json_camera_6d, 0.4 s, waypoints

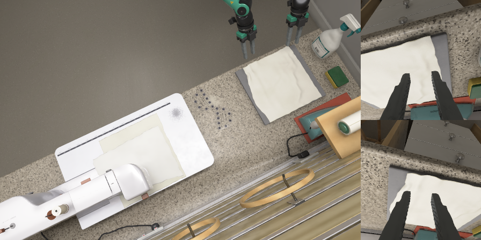R 320 -308 1197, 30 58 76, 81 -58 12, 33. L 526 -367 1209, 14 65 75, 96 -27 5, 33. Base. Camera 1944, 0 -21 -98
{"right": {"position": [0.320, -0.308, 1.197], "rotation": [-0.509, -0.577, 0.639, 0.808, -0.577, 0.122], "gripper": 0.033}, "left": {"position": [0.526, -0.367, 1.209], "rotation": [-0.236, -0.709, 0.665, 0.962, -0.269, 0.054], "gripper": 0.033}, "base": [0.000, 0.000, 0.000]}

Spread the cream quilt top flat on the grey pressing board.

{"done": true}
